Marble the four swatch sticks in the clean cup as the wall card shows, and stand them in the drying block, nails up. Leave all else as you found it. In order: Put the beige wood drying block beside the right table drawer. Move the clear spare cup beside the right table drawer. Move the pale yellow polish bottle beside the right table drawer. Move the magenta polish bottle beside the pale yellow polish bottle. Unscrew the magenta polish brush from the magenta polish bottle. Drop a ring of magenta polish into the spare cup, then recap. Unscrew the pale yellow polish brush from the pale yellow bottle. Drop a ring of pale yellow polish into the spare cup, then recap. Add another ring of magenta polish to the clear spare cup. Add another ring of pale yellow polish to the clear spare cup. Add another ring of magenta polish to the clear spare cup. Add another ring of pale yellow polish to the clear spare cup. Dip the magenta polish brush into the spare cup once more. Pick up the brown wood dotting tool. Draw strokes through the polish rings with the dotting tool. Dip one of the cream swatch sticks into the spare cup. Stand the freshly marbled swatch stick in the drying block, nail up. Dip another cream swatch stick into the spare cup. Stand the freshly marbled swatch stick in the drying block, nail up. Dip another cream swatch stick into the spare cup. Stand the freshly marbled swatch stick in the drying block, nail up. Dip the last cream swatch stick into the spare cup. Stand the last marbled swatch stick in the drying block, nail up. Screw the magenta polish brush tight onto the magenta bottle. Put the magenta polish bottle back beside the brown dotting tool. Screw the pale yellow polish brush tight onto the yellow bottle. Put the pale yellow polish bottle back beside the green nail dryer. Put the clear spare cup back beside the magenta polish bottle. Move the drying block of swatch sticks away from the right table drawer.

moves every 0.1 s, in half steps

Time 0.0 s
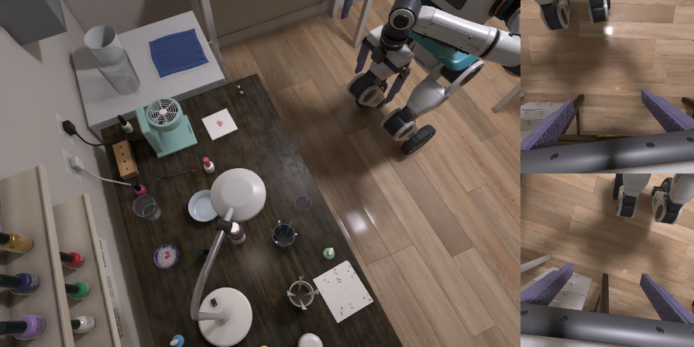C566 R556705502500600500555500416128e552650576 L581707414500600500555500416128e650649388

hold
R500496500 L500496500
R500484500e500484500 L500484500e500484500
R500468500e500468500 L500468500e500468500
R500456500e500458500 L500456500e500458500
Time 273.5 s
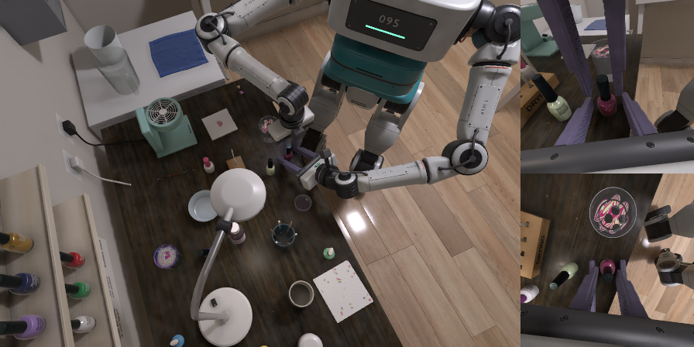C566 R515733373500600500584500555034e462663426 L512744376441550563573500568055e624689343

R500502500
hold
R500500500500500500477 L500500500500500500471
hold
hold
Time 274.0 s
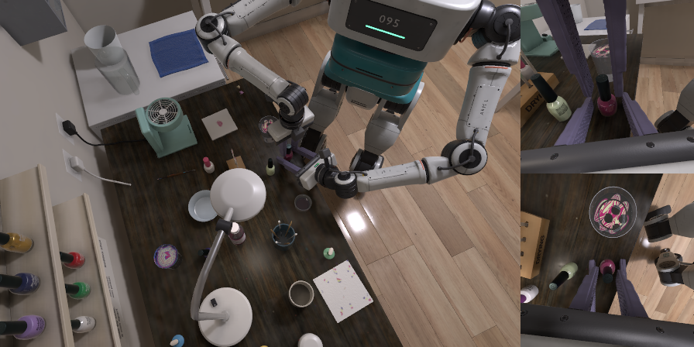C566 R515733373500600500584500555034e462663426 L512744376441550563573500568055e624690343

hold
hold
hold
hold
hold
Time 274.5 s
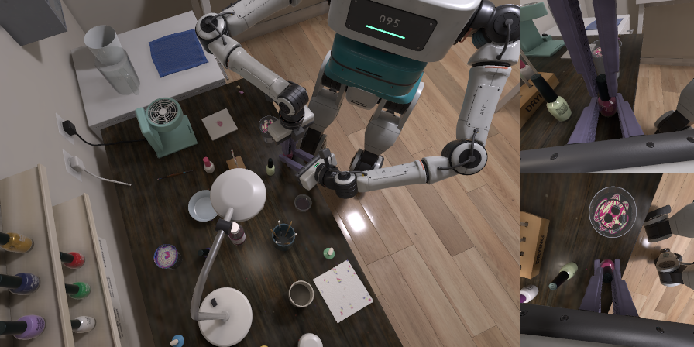C566 R515733373500600500584500555016e462663426 L512744376441550563573500568031e624690343

hold
hold
R500498500500504500493
R500500500500538500500 L500500500500500500490
R500500500500580500504
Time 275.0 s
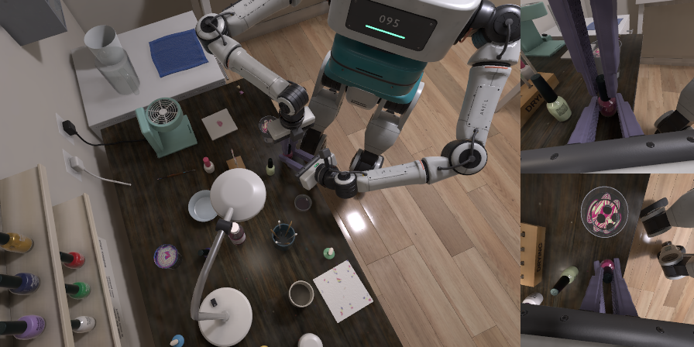C566 R515733373500600500593500537016e462663426 L512744376441550563573500568031e624690343

R500500500500602500500
R500500500500606500500
R500500500500608500500
R502500500500610500500
R502500500500608500500 L500500500
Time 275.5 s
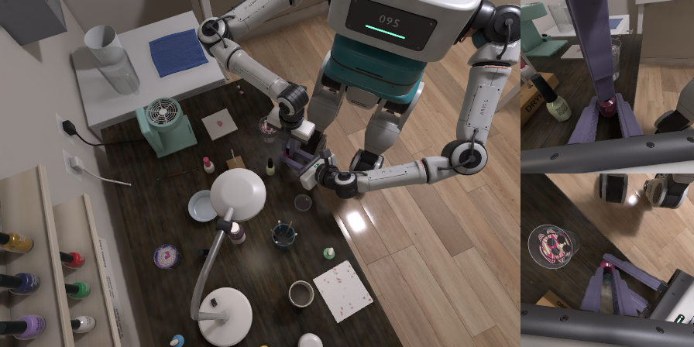C566 R514733373500600500581501441016e463667427 L512744376441550563573500568031e624690343

R502500500500608500500
R502500500500608500500
R502500500498608500500
R502500500498610500500
R502500500500610498500
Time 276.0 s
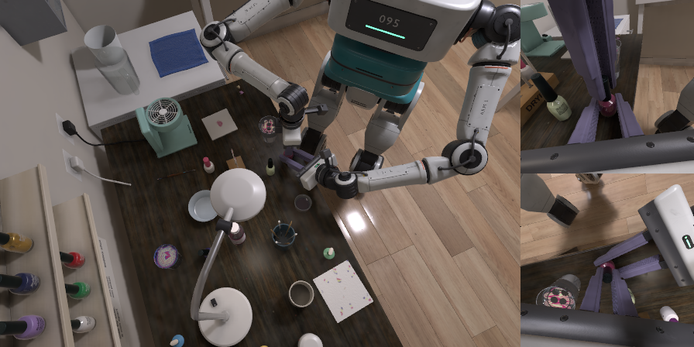C566 R514734373500600500492500400016e464671428 L512744375441550563573500568031e624690343

R502500500500608498500
R502500500500608500500
R502500498500608500500
R502500498498608500500
R502500498498608500500
